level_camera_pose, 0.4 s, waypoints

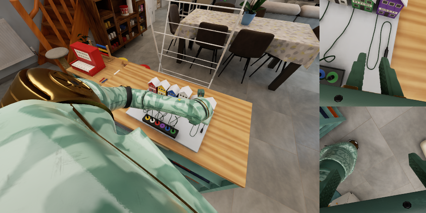R 559 253 -244, 0 100 0, 67 0 -74, 110. L 180 498 325, 27 85 44, 86 -1 -51, 23. Base. Head 48 52. Camera 697, 0 79 61, 100 0 0
R640563189500600500567500426110 L545624331527585544586499449023 B500500500 E500500

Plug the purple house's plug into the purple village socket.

L561631335514597520586498449023 E499500
